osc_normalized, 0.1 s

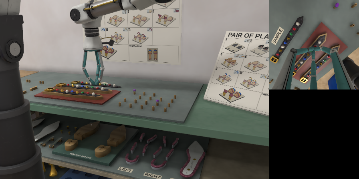R 475 -2 60, 0 0 -100, -99 -16 0, 0, tips 0 -6 201, 4 2 200, -5 0 201. Base. Camera -456 -575 361, 88 37 -30, 38 -93 -3

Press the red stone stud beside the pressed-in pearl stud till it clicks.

[-0.002, 0.009, -0.016, 0.000, 0.000, 0.000, 1.00, 0.000, 0.000, 0.000, 0.000, 0.000, 0.000, 0.000, 0.000, 0.000, 0.002, 0.000, 0.000]
